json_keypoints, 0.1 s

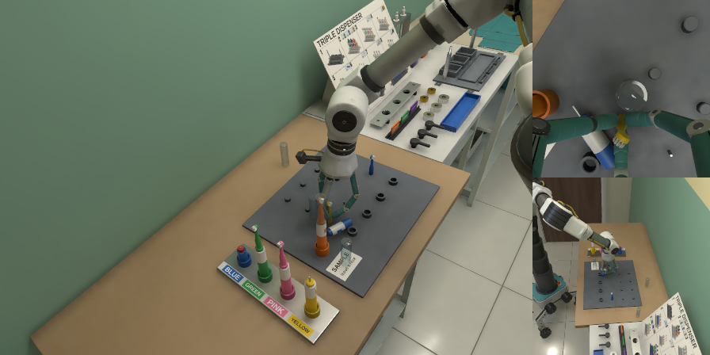R 211 -593 886, 12 2 -99, -57 -82 -9, 7, tips 0 -10 199, 9 5 199, -9 5 199. Base. Camera 283 50 1610, 8 -74 -67, -99 0 -11
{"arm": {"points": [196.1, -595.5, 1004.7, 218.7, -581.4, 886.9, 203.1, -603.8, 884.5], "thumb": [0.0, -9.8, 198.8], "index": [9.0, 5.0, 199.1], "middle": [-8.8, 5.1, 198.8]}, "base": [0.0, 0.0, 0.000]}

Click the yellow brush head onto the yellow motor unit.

{"arm": {"points": [196.0, -595.1, 1011.4, 221.7, -576.6, 894.1, 200.0, -607.7, 890.6], "thumb": [0.0, 8.2, 190.8], "index": [-16.0, -9.0, 187.1], "middle": [15.2, -8.9, 186.8]}, "base": [-0.1, 0.0, 0.000]}
